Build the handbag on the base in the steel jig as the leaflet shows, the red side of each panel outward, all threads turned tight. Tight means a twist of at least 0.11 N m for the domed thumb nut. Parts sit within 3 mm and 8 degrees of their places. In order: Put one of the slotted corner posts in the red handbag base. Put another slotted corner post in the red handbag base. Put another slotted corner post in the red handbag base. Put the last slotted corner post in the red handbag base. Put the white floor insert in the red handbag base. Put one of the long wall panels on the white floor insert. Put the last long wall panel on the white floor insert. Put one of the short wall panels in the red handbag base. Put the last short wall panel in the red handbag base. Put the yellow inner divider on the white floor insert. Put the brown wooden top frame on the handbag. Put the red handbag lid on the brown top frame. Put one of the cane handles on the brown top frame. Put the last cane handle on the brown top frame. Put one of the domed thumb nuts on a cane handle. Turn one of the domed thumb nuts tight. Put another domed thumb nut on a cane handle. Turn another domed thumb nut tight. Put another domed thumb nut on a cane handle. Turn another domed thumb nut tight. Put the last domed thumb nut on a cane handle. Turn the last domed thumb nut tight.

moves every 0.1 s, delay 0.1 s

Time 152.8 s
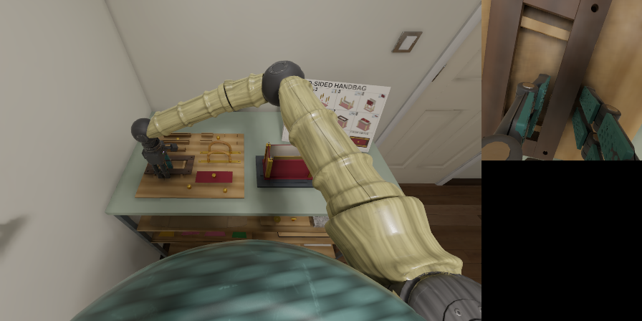C551 R419676377500600500501500400041e530574373 E490551

R500499500500500500460
R500500500500500500470
hold
hold
R500488500
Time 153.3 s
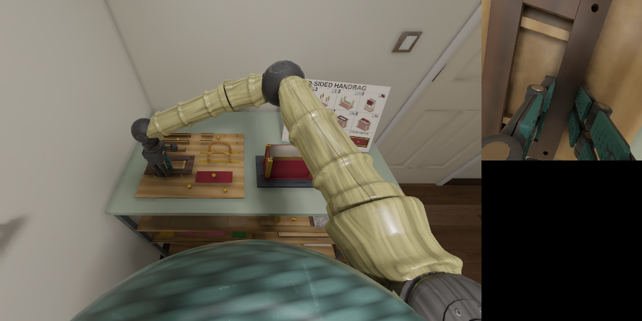C551 R419676377500600500501500400027e530574373 E490551

R501475500
R507459500
R516450499
R531451500
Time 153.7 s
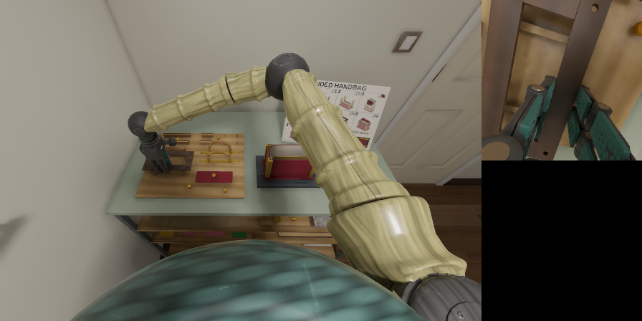C551 R420666376499600500501500400027e533567373 E490551

R546459500e550475502
R558472500
R563482500
R564487499
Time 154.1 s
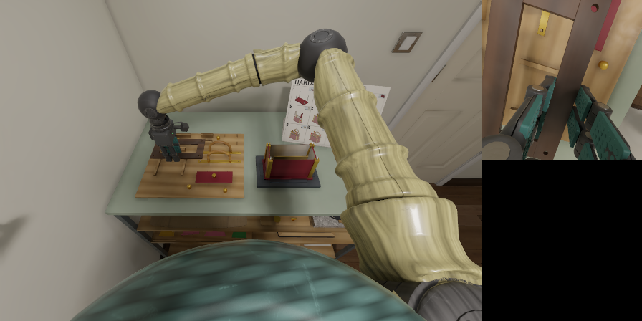C551 R439648376499600501501501400027e554556374 E490551

R565489499
R565490499
R566490499e564495485
R566490499e565497481
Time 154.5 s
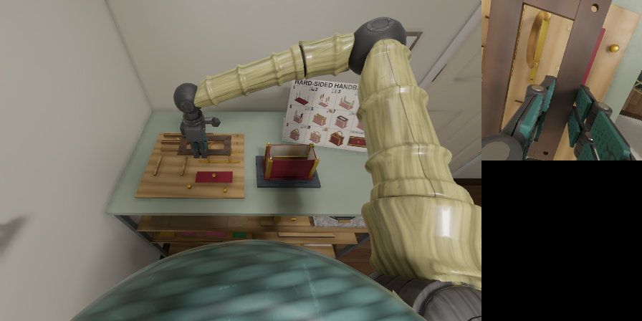C551 R467643376499600501501501400027e582550370 E490551

R566490499e563496477
R565490499e561497474
R565490498e561499470
R564490499e559501467
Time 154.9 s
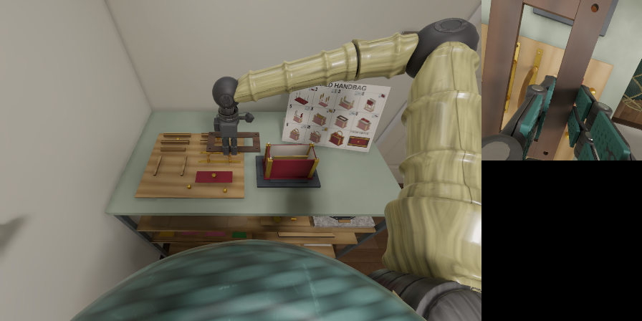C551 R495638376499600501501501400027e610549360 E490551

R564490499e559502463
R562490499e553504462
R558491499e550506461
R551493499e542508464
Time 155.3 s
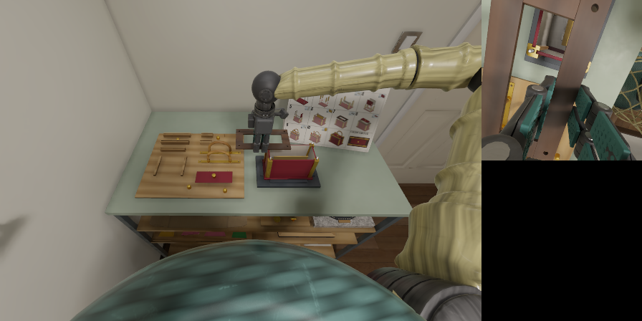C551 R523634375499600501501501400027e636550344 E490551

R544497499
R534506499
R522513500
R512515500
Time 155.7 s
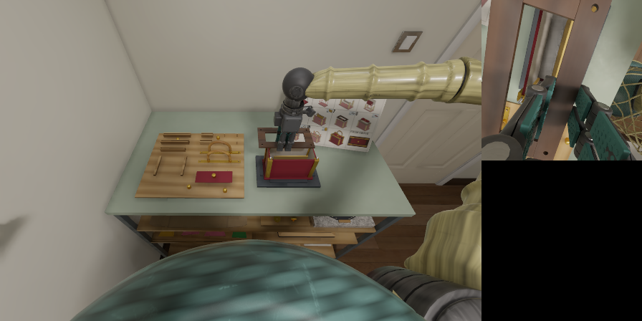C551 R542633375499600501501501400027e652553330 E490551

R505513500
R501510500
R500508499
R500505499
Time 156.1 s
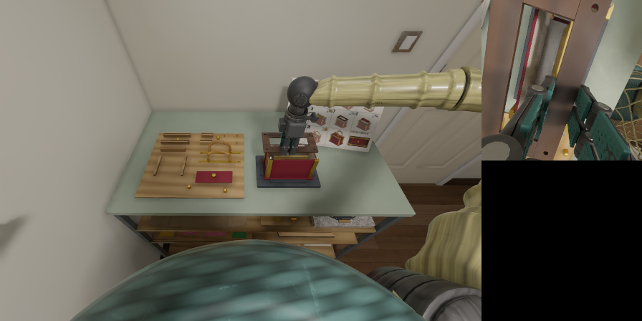C551 R545639375499600500501500400027e653556329 E490551

R500503500
hold
hold
hold
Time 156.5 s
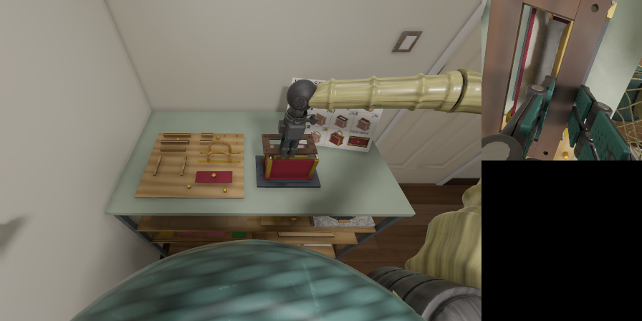C551 R546640375499600500501500400027e653556329 E490551

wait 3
R498500499
hold
R499499500
R500499500
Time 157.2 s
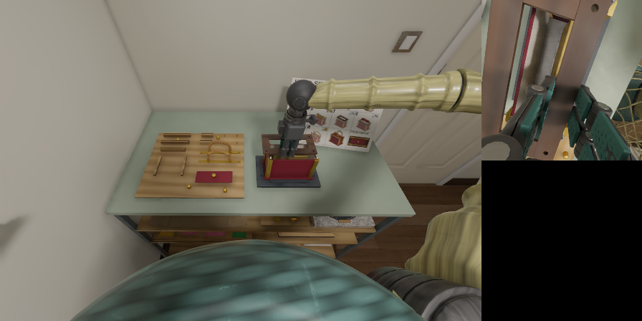C551 R545640375499600500501500400027e653556329 E490551

hold
R501500498
R502500496
R503500496
R503500496
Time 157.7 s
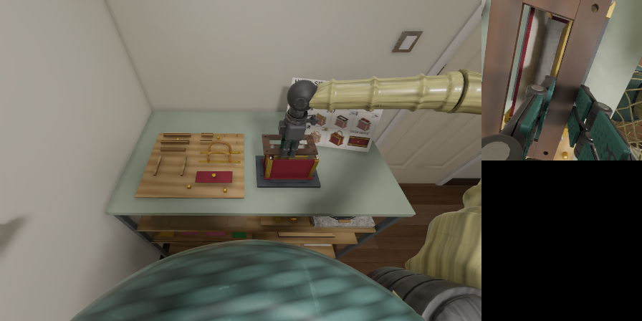C551 R546641374499600500501500400027e654556329 E490551

R503500495
R503500495
R503500496
R503500496
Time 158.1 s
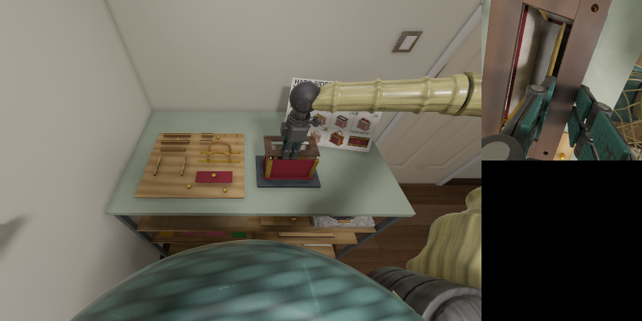C551 R548641373499600501501501400027e656557327 E490551

R503500496
R503500496
R502501497
R501503498
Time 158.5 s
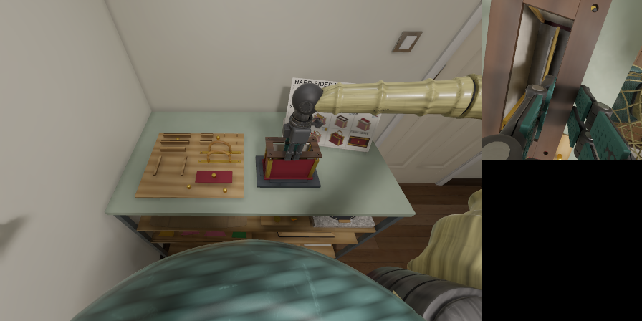C551 R549641371499600500501500400027e657558325 E490551

R500504499
R500504499
R499503499
R499504500
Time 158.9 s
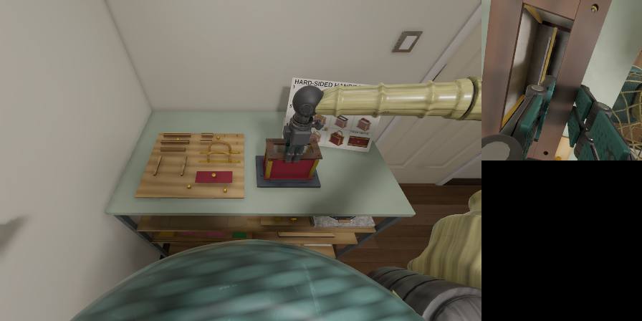C551 R550643370499600500501500400027e657558325 E490551

R500504500
R500504500
R499503500
R499503500500500500500
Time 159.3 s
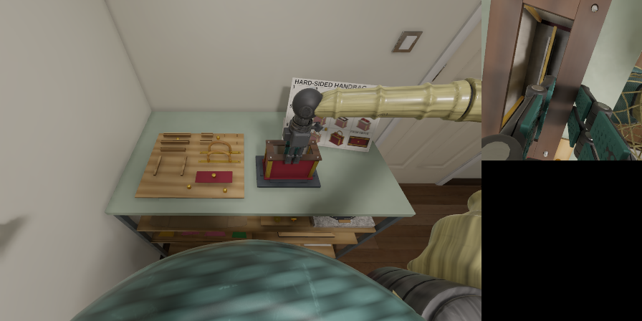C551 R550645370499600500501500400027e657559325 E490551

R500504499
R500504499
hold
hold
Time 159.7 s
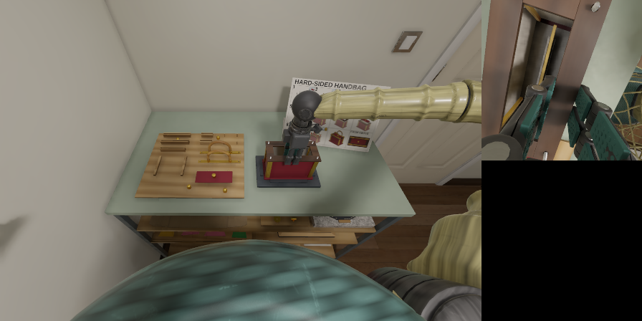C551 R550646370499600500502500400027e657559325 E490551

hold
R499500500500500500515
hold
hold
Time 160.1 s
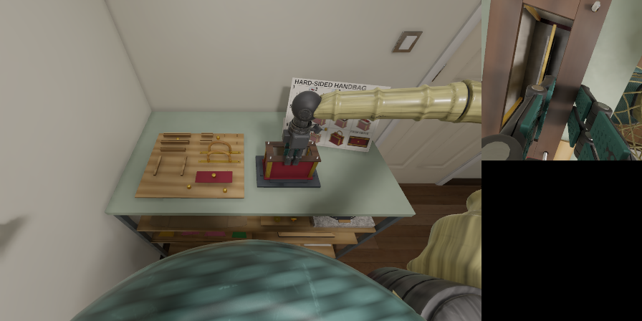C551 R549647370499600500502500400032e657559326 E490551

R500500500
hold
hold
hold
R499489500
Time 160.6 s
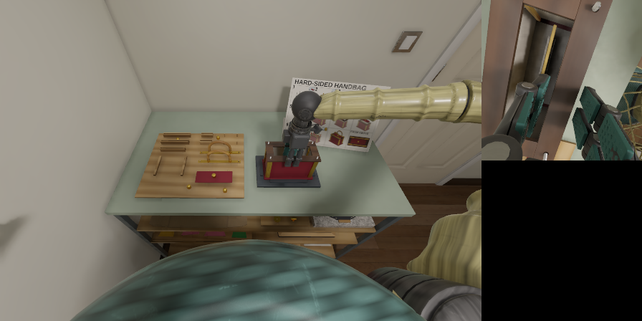C551 R550647371499600500502500400042e657559326 E490551

R496478500500502500500e500496499
R482473500500510500500
R465476501500520500540
R451489502500527499540
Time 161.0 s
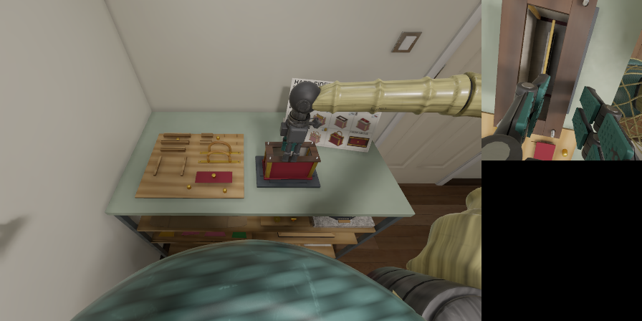C551 R544638371499600500491500400042e655557327 E490551

R443503502500532499540
R440509502500534500534e449492544
R440510502500535501500
R441510502500535501500
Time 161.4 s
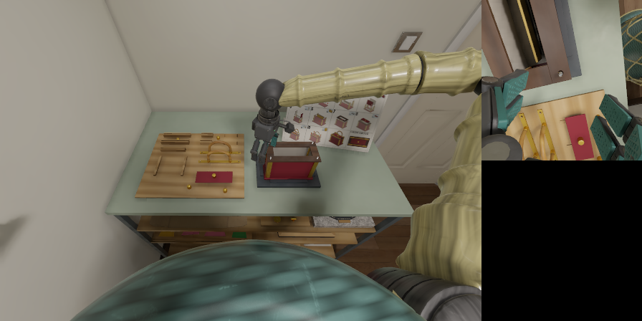C551 R520639371500600500445500417090e636550345 E490551

R440509501500534501500
R440509501501534501500e443500531
R442509502501533501500
R446510501500532501500
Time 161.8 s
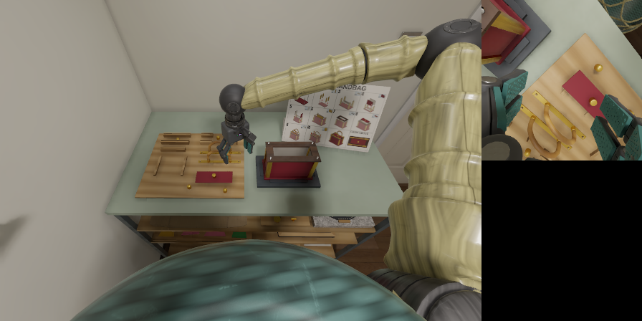C551 R494643372500600500410500456090e611548360 E490551

R451511501500529501500
R462517501501522500500
R474523501501515500500
R486522501501508501500
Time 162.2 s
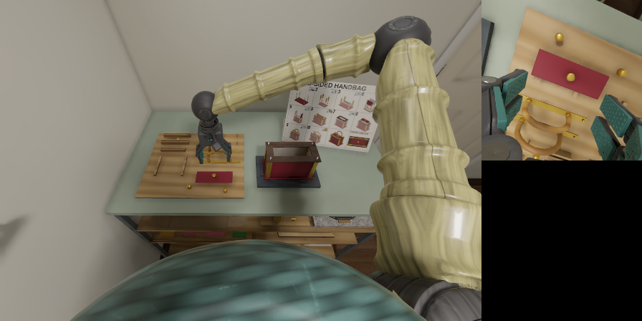C551 R475649372501600500400501493090e589549368 E490551

R495519500e495514504
R500514500500501501500
R501509501
R500506500
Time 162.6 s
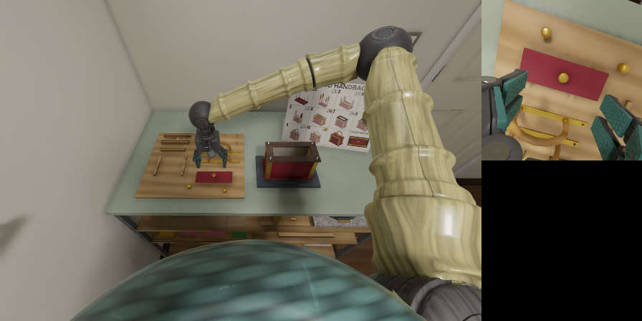C551 R473657372500600500400500499090e584554371 E490551

R500504500
hold
R500500500
hold
hold
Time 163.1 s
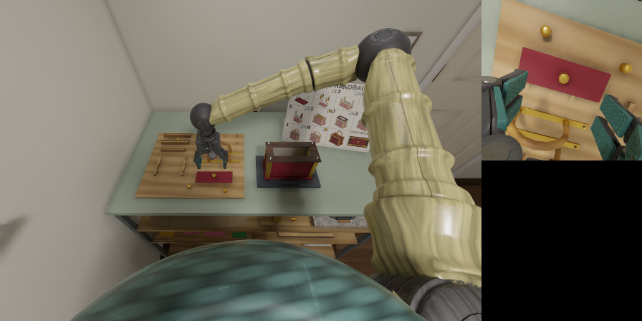C551 R473658373500600500400500499090e584555371 E490551

R499506498500500500460
R500513496500500500460
R500517494501500500460
R500517494501500500467
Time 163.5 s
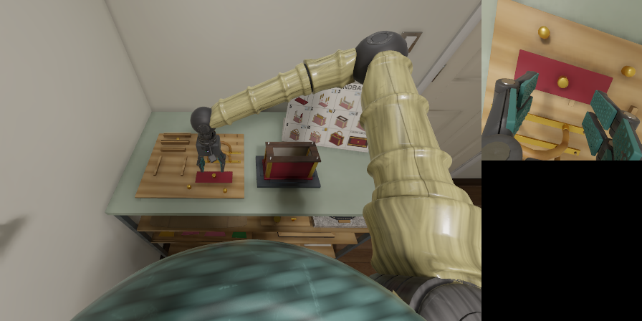C551 R473662371500600500400500499058e583557371 E490551

R500518494
R500519495
R500518497
R500514500
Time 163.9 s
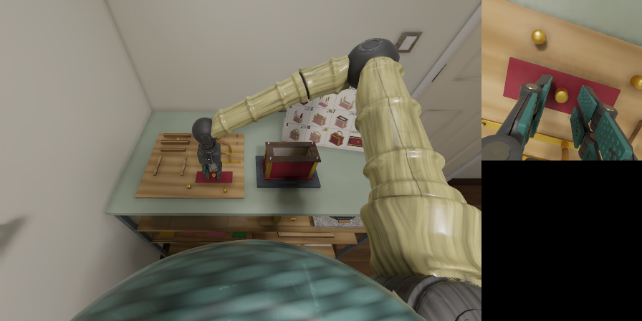C551 R473670369500600500400500499036e581561372 E490551

R500507500
R500502499
hold
R500500500500500500464
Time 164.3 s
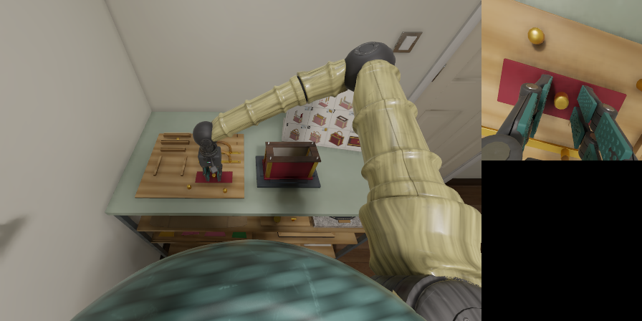C551 R473673369500600500400500499036e581563372 E490551

hold
hold
hold
hold
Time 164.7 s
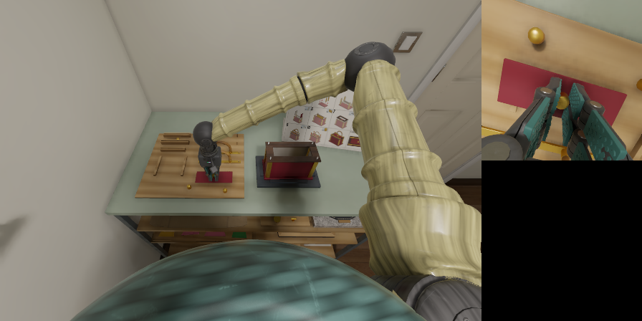C551 R473673369500600500400500499013e581563372 E490551

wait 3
R499488500
R500475500
R504458500e514479494
R511447501
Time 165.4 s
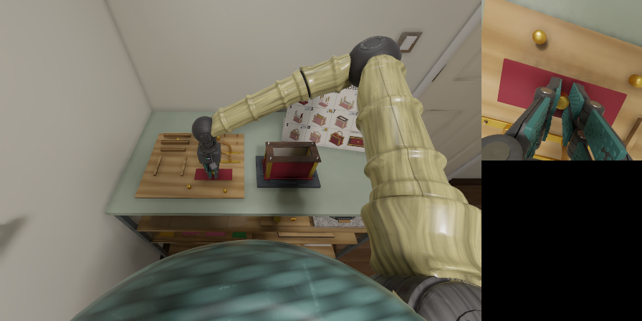C551 R473666369499600500400499499013e582560372 E490551

R524445503
R536449505
R548459507e554482477
R557471508e560490473
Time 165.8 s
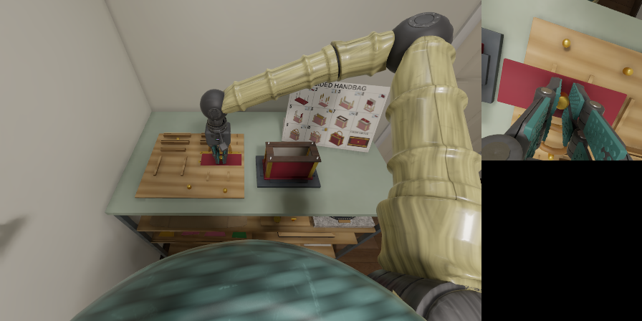C551 R486643371499600501400499499013e596547366 E490551

R562481508e561497470
R564486508e559501467
R564489508e558504464
R563490508e555506462
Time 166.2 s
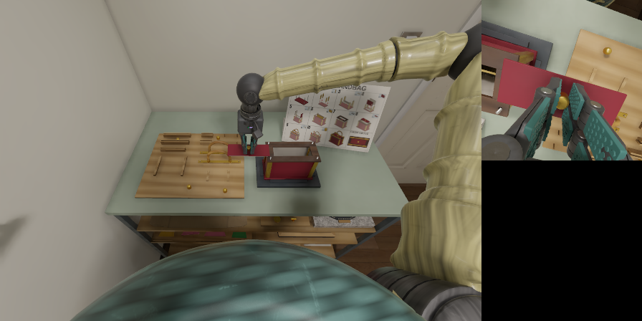C551 R512635375499600501400499499013e623545352 E490551

R562491507e551508461
R558491507e545509462
R552493507
R544496506
